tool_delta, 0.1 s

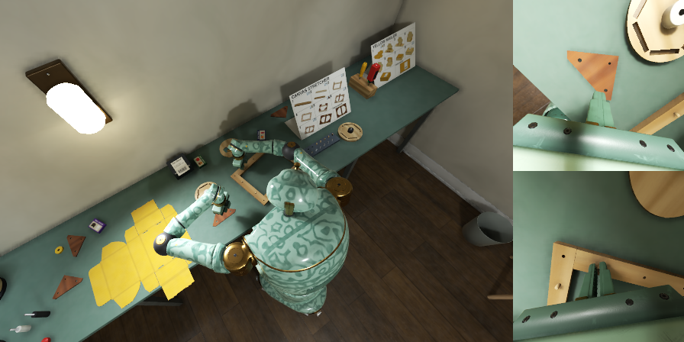R -194 1181 731, 0 100 0, 25 0 97, 6. L -272 1144 445, 0 100 -1, 26 1 97, 0. Base. Camera 1999, -8 86 51, 100 9 0

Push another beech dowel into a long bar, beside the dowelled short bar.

R499500501500500500510 L501501500
